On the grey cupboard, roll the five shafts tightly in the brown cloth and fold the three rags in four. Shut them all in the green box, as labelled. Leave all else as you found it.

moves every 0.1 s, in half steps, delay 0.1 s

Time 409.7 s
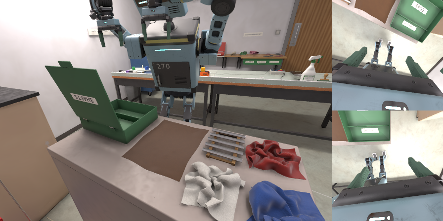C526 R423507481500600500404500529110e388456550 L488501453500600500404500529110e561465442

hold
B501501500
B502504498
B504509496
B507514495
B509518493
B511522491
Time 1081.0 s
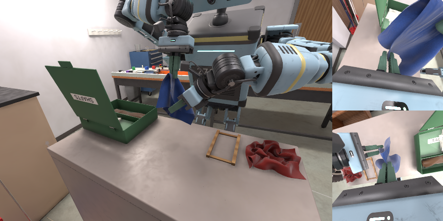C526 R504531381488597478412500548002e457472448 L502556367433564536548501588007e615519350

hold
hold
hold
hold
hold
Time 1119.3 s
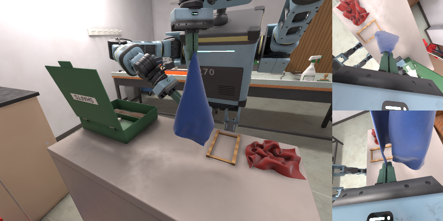C526 R516558382567567469455504411002e436508461 L518515369502599489404499472002e593468372

R497494517510518504500e500462512 L483500494505488503500
R497494517510520504500 L483500494505486503500e488502504
R495492518511520505500 L483502494505484503500
R497488517513520506500 L482500495505484503500
R497496519514522504500 L481508493507484504500
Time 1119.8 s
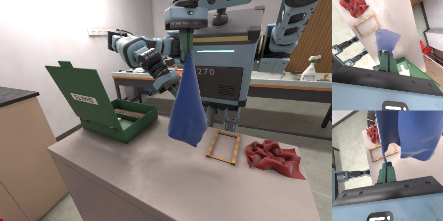C526 R515556387558573465439511421002e436496464 L514515368500600494409498459002e589470372

R497490517514522504500 L479502492506482506500
R497490519514522504500 L480504494507482504500
R497488519515524507500 L480506494505482503500
R494488520515524507500 L478506493507482504500
R497488519514524504500 L477506495507482504500
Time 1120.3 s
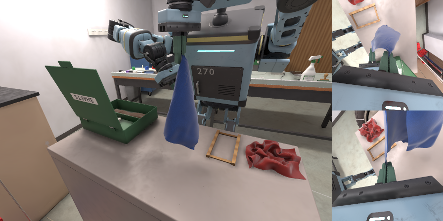C526 R514553392546581463423516438002e439485466 L508517366497600500417498444002e585473373

R495488518514526504500e508478505 L477508495507482504500
R495484518516526505500e505486503 L477508495507480504500
R495484518516526505500e508482503 L479508496507480504500
R495484518516526505500e509484501 L479508496506480506500
R495484518516526505500e506492499 L479510496506480506500
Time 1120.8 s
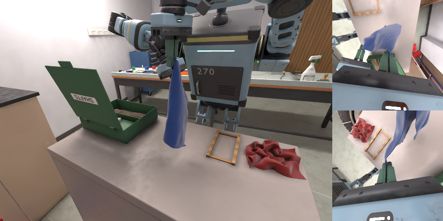C526 R513550397534588465410520462002e441480467 L502519364492600506429499430002e581476373

R495482516516524505500e503498495 L478510498507482504500
R495482516516524505500e504496493 L478512498507482504500
R495484516516526505500e509486494 L478514498507480504500
R496482514515526507500e513478494 L479512499507480504500
R494480513513524506500e510486495 L481512500507482504500
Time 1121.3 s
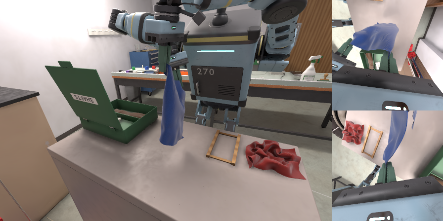C526 R512545402521594472402518488002e443477466 L496522364486599510443501418002e577479374

R494482513514524504500e506494494 L481512500507482504500
R493482512514524504500e508494491 L480512502507482504500
R494482513514524504500e509494489 L482514503507482504500
R495482511513522506500e507496488 L483512501506482506500
R494482510513522506500e509494489 L485512502507484504500
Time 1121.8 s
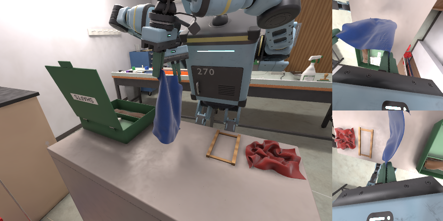C526 R510540405512597480402515510002e445476464 L491525364481597514456504410002e576482374

R493482507514522504500e510490492 L485512502505484503500
R493484507512520503500e508494491 L485512502505484503500
R493484507511518505500e503504488 L486512503505486503500
R494484506511518505500e505500489 L488510504505486503500
R494486506510518504500 L488512504505486503500
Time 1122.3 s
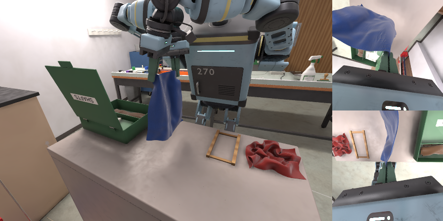C526 R508535407504599491406507532002e447475461 L487529365475596516472508404002e575484373

R495486504510516504500 L488510504505488503500
R495488504510514504500 L490510505503490502500
R495488504508514503500 L491508504503490502500
R495490504505512503500e502502494 L492506502503490502500
R496494502503506502500 L496504502
